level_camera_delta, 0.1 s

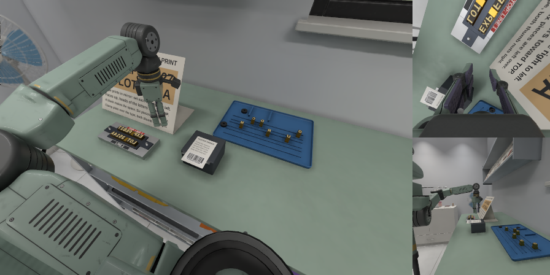R -163 374 455, -1 100 0, -15 0 99, 35. Base. Head 21 46. Camera 1319, 0 73 69, 100 0 0

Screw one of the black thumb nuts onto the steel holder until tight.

R565503511500475499500 B500500500
